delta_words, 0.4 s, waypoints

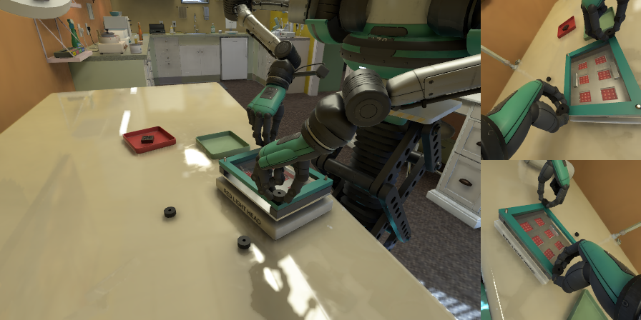R 74 281 628, 1 100 0, -59 0 -81, 16, tips 16 30 124, 23 62 125, 6 61 124, -10 43 56, -22 41 51. L 74 282 396, 0 100 0, 87 0 -49, 16, tips 15 -31 124, 24 -63 126, 6 -62 124, -10 -43 56, -22 -42 51. Base. Camera 380, 0 47 88, 100 -1 0

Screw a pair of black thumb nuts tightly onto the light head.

R down 3 near 1 cw 10 close 15t503523492i498486495m500493497r500500500l501500500 L down 2 away 1 cw 10 close 15t504482494i497513495m500507497r500500500l501501501 B500500500
